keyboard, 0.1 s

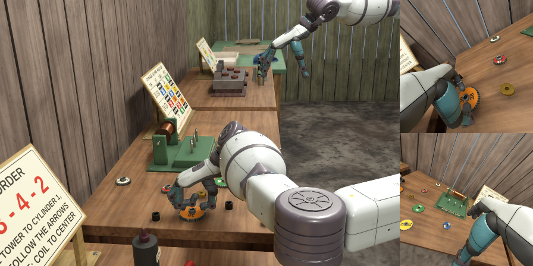R 284 313 1454, 0 100 0, -95 0 32, 119, tips 21 -14 152, 30 130 154, 6 130 155. L -44 617 1053, -5 100 0, 100 5 8, 21, tips 24 -29 133, 25 -87 135, 8 -54 93. Camera 1483, -1 34 94, 100 4 0

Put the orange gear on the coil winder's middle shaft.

L> f3
